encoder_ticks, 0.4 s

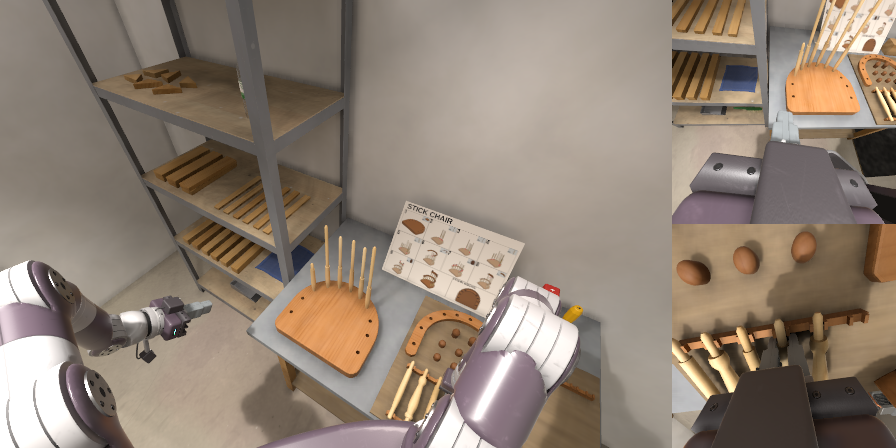R joints 52 60 52 75 0 -7 -8, 229 -406 807, 0 0 -100, -70 -71 0, 15. L joints 28 43 28 91 -93 -54 19, 510 223 1074, 50 -65 -57, -81 -59 -3, 0. Torso joints 894. Base. Camera 23 -19 1774, 71 -16 -69, -22 -98 0
2643,2732,2642,2898,2046,1964,1962,15,2367,2536,2372,3088,990,1432,2263,0,894,0,0,2048

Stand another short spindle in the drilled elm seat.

2632,2671,2652,2946,2056,1959,1957,0,2367,2536,2372,3088,989,1432,2263,0,894,0,0,2048
